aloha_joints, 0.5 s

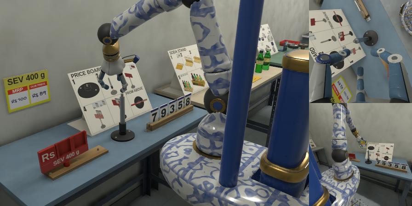R joints -15 13 3 110 -36 53 -75, 513 28 269, 29 -39 -88, -35 81 -47, 57, tips 0 -37 147, 32 18 147, -32 18 147. Torso joints 533. Base. Camera -352 843 664, 59 -72 -37, -77 -64 2
[-0.266, 0.221, 0.059, 1.923, -0.628, 0.931, -1.314, 0.40, 0.000, -0.037, 0.147, 0.032, 0.018, 0.147, -0.032, 0.018, 0.147, 0.533, 0.000, 0.000, 0.000]

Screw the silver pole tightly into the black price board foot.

[0.033, 0.289, 0.128, 1.719, -0.235, 1.037, -2.261, 0.40, 0.000, -0.037, 0.147, 0.032, 0.018, 0.147, -0.031, 0.019, 0.147, 0.533, 0.000, 0.000, 0.000]
